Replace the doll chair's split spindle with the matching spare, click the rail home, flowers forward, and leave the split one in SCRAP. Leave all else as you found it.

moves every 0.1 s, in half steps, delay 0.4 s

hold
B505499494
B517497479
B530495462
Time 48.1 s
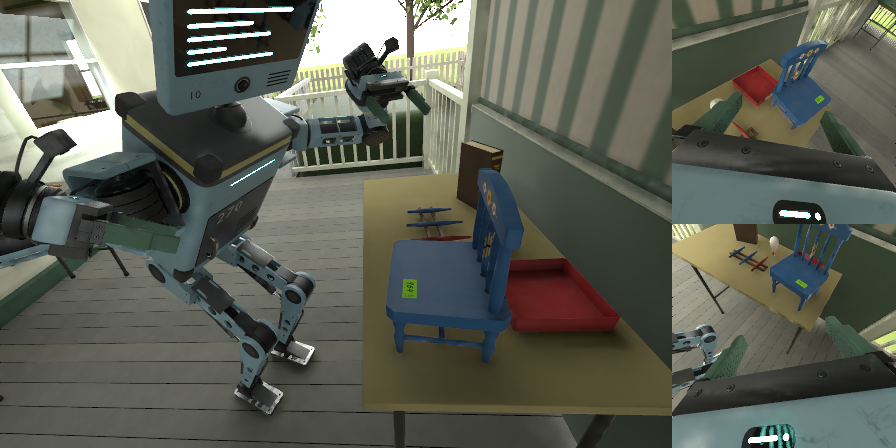C530 R438550338576556532554471421110e326550332 L536537429541550423413495451110e524565524

B537494454
B535494457
B522497472
hold
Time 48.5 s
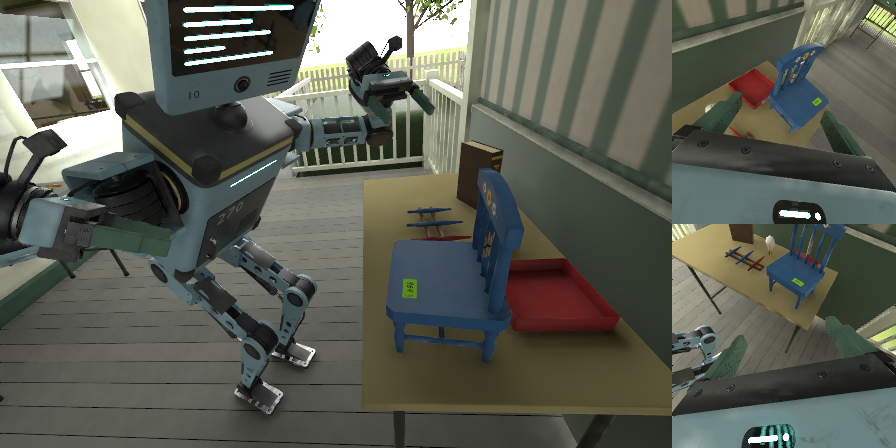C530 R436550335578556528551471419110e326550332 L538536422538549422411496454110e528565519

hold
hold
hold
hold
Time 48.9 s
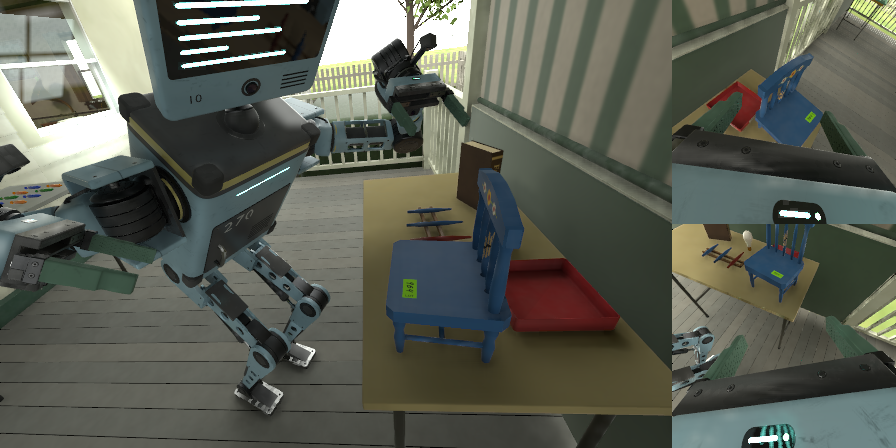C530 R435550323580557521542471414110e323550333 L546537399529550419407495464110e547565495

hold
hold
R513502506504494498500 L501500496501502498460
R531506514510486495500 L504502493501504498460
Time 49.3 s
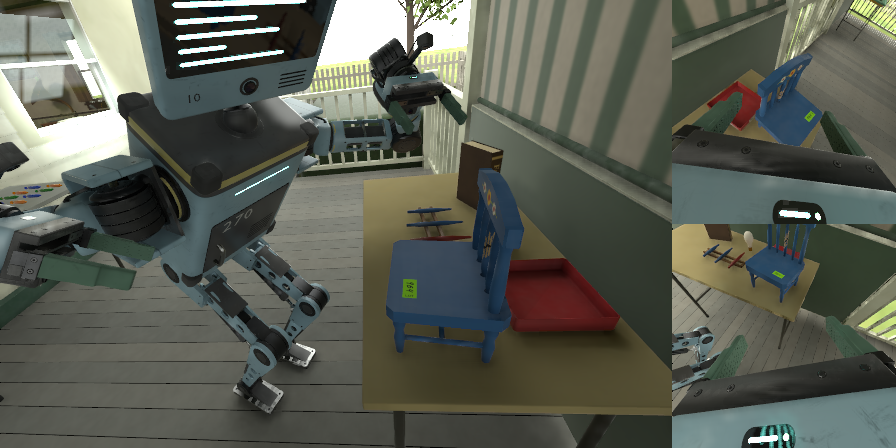C530 R434550324580556520542471414110e323550334 L545537400529550418407495464110e547565496

R558512524519474490500 L505504486504506498460
R580514536527464487500 L506506481505508497460
R601516543534462482500 L510506474507512495470
R611518546538466478500 L512508468508516497500
R615520545540474479500 L514510462511518496500
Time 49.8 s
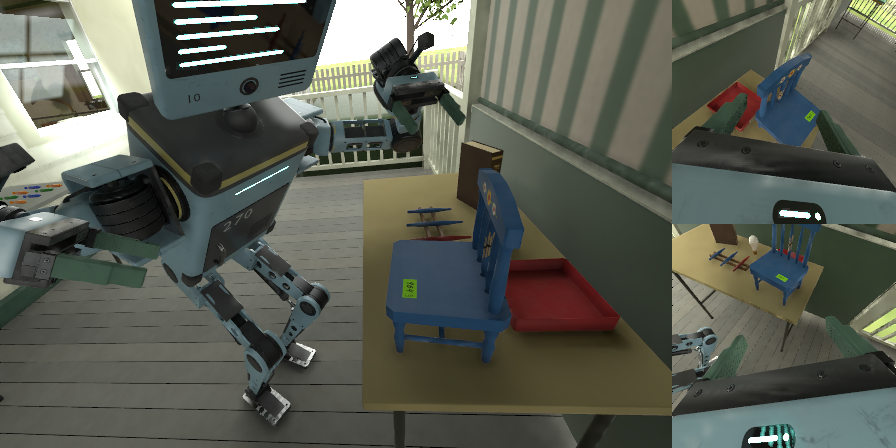C530 R437550326580554526546473415110e325550330 L545537399529550418406496465090e547565495

R616520543537482482500 L514510459512520495500
R619522540534492485500 L517512456515522495500
R619524537532500488500 L520512456515524498500
R616530535526508491500e611532461 L520510456517524499500
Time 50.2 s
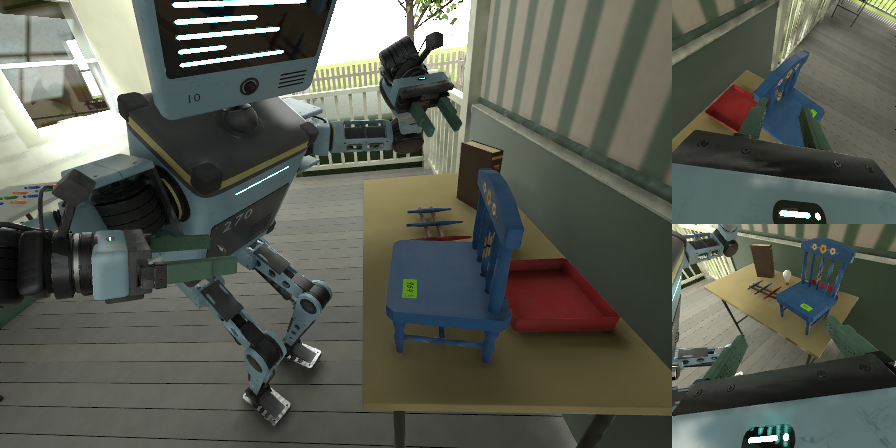C530 R458554334574534558565485425110e342551311 L547538394523554419404500473045e547565490

R616534535522514496500e612536473 L518512458518524500500
R611538534517520502500 L519510460517522502500
R611542534510524506500 L519510463517520502500
R609546534504526511500 L518510468516518500500
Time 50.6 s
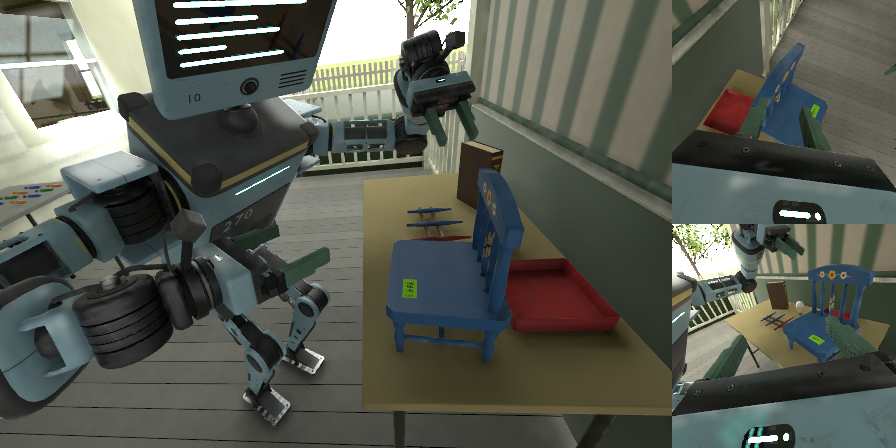C530 R480558342571511569570495429110e368556296 L550540386514561422401505487045e548562481

R607548538498528517500 L516510469514518502500
R600552537489532525500e622444509 L514508475513514503500
R593554536478536531500e629410520 L513506479511510502500
R574550528468534536500e624386537 L509502487509508502500
